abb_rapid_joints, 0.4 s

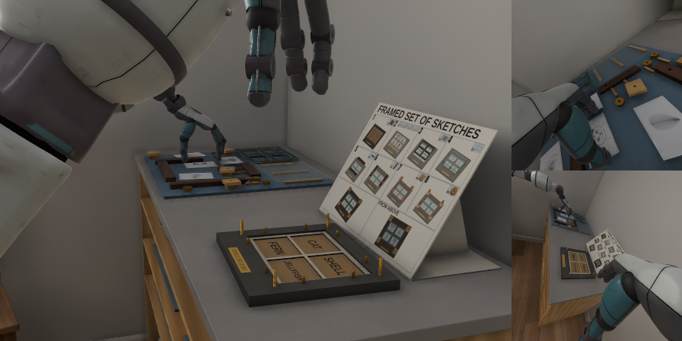R joints 140 93 -52 100 122 -107 -21, 438 -569 380, 0 0 -100, 71 71 0, 119, tips 21 -14 152, 30 130 154, 6 130 155. L joints 125 88 -85 101 86 -57 8, 705 593 46, 0 0 -100, -99 11 0, 86, tips 22 -5 154, 30 -112 155, 6 -112 154. Torso joints 279. Base. Camera 191 -1079 427, 38 89 -24, 92 -39 0
T_ROB_R: MoveAbsJ [139.8,93.5,-52.4,100.5,121.7,-106.7,-21.2], vmax, fine, tool0;
T_ROB_R: g_MoveTo 119.0;
T_ROB_R: Set_thumb [21.3,-13.6,151.9];
T_ROB_R: Set_index [29.9,129.6,153.6];
T_ROB_R: Set_middle [5.8,130.3,154.5];
T_ROB_L: MoveAbsJ [124.8,87.7,-84.8,100.6,85.5,-57.0,8.0], vmax, fine, tool0;
T_ROB_L: g_MoveTo 86.3;
T_ROB_L: Set_thumb [21.7,-4.9,153.6];
T_ROB_L: Set_index [29.8,-111.7,155.0];
T_ROB_L: Set_middle [5.9,-111.6,154.4];
Set_torso [279.4];
Set_base [0.0,0.0,0.0];

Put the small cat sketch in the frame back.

T_ROB_R: MoveAbsJ [139.8,93.4,-52.4,100.5,121.7,-106.8,-21.1], vmax, fine, tool0;
T_ROB_R: Set_thumb [21.2,-13.5,151.9];
T_ROB_R: Set_index [30.0,129.5,153.6];
T_ROB_R: Set_middle [5.7,130.2,154.5];
T_ROB_L: MoveAbsJ [122.9,87.8,-85.4,100.5,85.0,-54.5,8.2], vmax, fine, tool0;
T_ROB_L: g_MoveTo 86.8;
T_ROB_L: Set_thumb [21.7,-4.7,153.6];
T_ROB_L: Set_index [29.7,-111.9,155.0];
T_ROB_L: Set_middle [5.9,-111.9,154.4];
